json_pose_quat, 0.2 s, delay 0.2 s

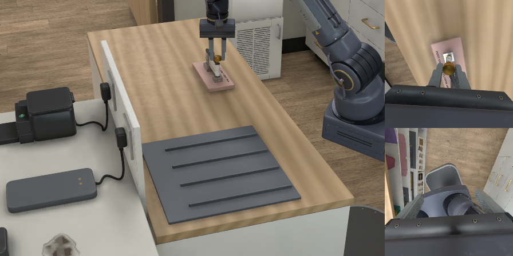R 251 -170 281, 0 0 -100, -31 -95 0, 110. L 537 223 107, 0 0 -100, 78 62 0, 25. Base. Camera -666 1672 1000, 57 -63 -53, -75 -66 -2
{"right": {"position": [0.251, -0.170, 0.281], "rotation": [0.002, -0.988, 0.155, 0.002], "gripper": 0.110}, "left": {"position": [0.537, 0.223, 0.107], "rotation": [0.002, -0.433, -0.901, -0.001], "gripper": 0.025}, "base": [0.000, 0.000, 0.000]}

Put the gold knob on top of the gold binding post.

{"right": {"rotation": [0.001, -0.988, 0.155, 0.002]}, "left": {"position": [0.537, 0.224, 0.100], "gripper": 0.015}}
